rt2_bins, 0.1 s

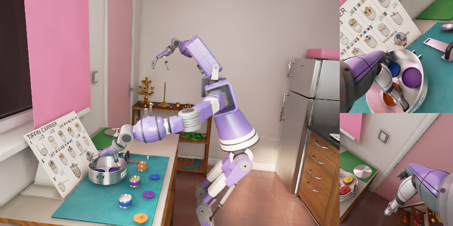R 464 -370 480, 0 0 -100, 100 0 0, 96, tips 15 -12 123, 21 106 124, 4 106 125, -13 107 122. L 574 494 45, -2 0 -100, -99 17 2, 96, tips 14 25 115, 21 -126 110, 4 -121 114, -12 -124 109. Base. Camera 197 1581 623, 9 -97 -24, -99 -10 6

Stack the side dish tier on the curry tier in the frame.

0 128 128 128 128 128 128 0 128 128 128 128 128 128 128 128 128 128 128 128 128 128 127 128 128 128 0 128 129 126 128 128 128 128 127 127 128 126 127 128 128 128
